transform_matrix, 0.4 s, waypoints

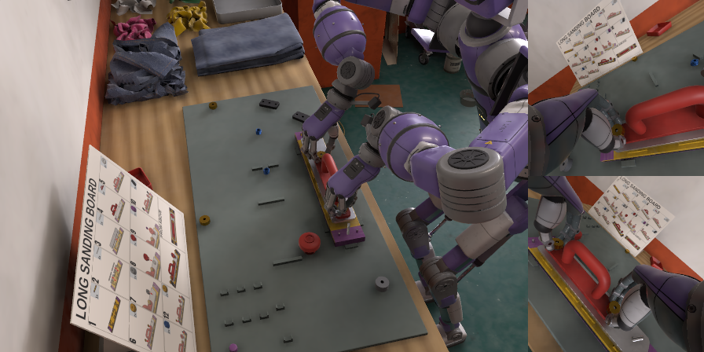R 429 -52 67, 0 0 -100, 96 29 0, 21, tips 15 26 125, 24 62 126, 6 62 126, -10 40 66. L 428 130 67, 0 0 -100, -96 -30 0, 20, tips 16 -29 124, 24 -64 125, 6 -64 125, -10 -40 65. Base. Camera 695 855 915, -9 -71 -70, -98 19 -7
right matrix: -0.294 0.956 0.003 0.429 0.956 0.294 0.003 -0.052 0.002 0.004 -1.000 0.067; gripper: 0.021; thumb: 0.015 0.026 0.125; index: 0.024 0.062 0.126; middle: 0.006 0.062 0.126; ring: -0.010 0.040 0.066
left matrix: 0.295 -0.955 0.000 0.428 -0.955 -0.295 0.003 0.130 -0.002 -0.001 -1.000 0.067; gripper: 0.020; thumb: 0.016 -0.029 0.124; index: 0.024 -0.064 0.125; middle: 0.006 -0.064 0.125; ring: -0.010 -0.040 0.065
base: 0.000 0.000 0.000

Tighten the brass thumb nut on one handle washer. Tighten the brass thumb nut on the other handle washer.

right matrix: -0.108 0.994 0.003 0.428 0.994 0.107 0.004 -0.053 0.003 0.004 -1.000 0.066; gripper: 0.003; thumb: 0.018 0.054 0.115; index: 0.021 0.049 0.120; middle: 0.005 0.048 0.119; ring: -0.010 0.040 0.061
left matrix: 0.106 -0.994 0.001 0.428 -0.994 -0.106 0.002 0.131 -0.002 -0.001 -1.000 0.067; gripper: 0.002; thumb: 0.017 -0.053 0.116; index: 0.022 -0.051 0.122; middle: 0.006 -0.052 0.120; ring: -0.010 -0.040 0.061
